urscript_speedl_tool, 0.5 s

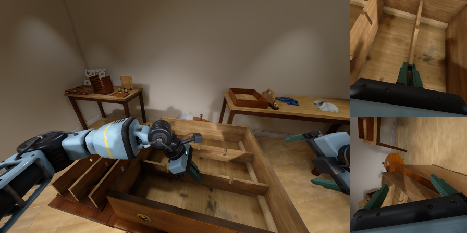R 379 281 236, 15 74 65, 29 60 -75, 110. L 80 388 256, 60 79 -14, -23 0 -97, 9. Base. Head 13 30. Camera 1351, 0 50 87, 100 0 0

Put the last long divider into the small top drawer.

speedl(in_tool([0.000, 0.000, 0.000, 0.00, 0.00, 0.00]), a=5) # right
rq_move(0) # right
speedl(in_tool([-0.002, 0.000, 0.003, 0.00, -0.01, 0.00]), a=5) # left
rq_move(196) # left
set_base([0.000, 0.000, 0.000])
set_head([0.00, 0.00])
